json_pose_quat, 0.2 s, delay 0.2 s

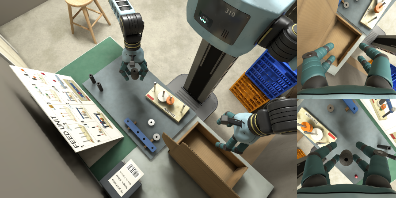R 429 -119 153, 23 25 -94, 75 -67 1, 43, tips 19 -30 131, 19 30 131, -19 22 132, -19 -24 132. L 395 290 247, 14 -20 -97, -81 -58 0, 58, tips 19 37 131, 19 -37 131, -19 -38 131, -19 38 131. Base. Camera 673 217 847, -28 -28 -92, -73 69 1
{"right": {"position": [0.429, -0.119, 0.153], "rotation": [0.068, -0.899, -0.403, -0.160], "gripper": 0.043, "thumb": [0.019, -0.030, 0.131], "index": [0.019, 0.030, 0.131], "middle": [-0.019, 0.022, 0.132], "ring": [-0.019, -0.024, 0.132]}, "left": {"position": [0.395, 0.290, 0.247], "rotation": [0.056, 0.882, -0.454, 0.109], "gripper": 0.058, "thumb": [0.019, 0.037, 0.131], "index": [0.019, -0.037, 0.131], "middle": [-0.019, -0.038, 0.131], "ring": [-0.019, 0.038, 0.131]}, "base": [0.000, 0.000, 0.000]}

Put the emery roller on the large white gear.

{"right": {"position": [0.384, -0.027, 0.194], "rotation": [0.107, -0.774, -0.609, -0.137], "gripper": 0.044, "middle": [-0.019, 0.003, 0.125], "ring": [-0.019, -0.005, 0.125]}, "left": {"position": [0.395, 0.291, 0.247], "gripper": 0.059, "index": [0.019, -0.038, 0.131], "middle": [-0.019, -0.037, 0.131]}}
